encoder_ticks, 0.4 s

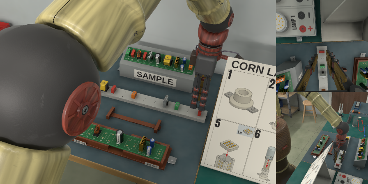R joints -2 40 21 67 0 52 -100, 750 28 930, 0 0 -100, -98 -22 0, 32. Torso joints 251. Camera 54 -182 1520, 66 41 -63, 55 -84 2
2022,2501,2283,2806,2045,2645,908,32,251

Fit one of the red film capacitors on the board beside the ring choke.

2022,2502,2284,2807,2045,2642,909,32,251
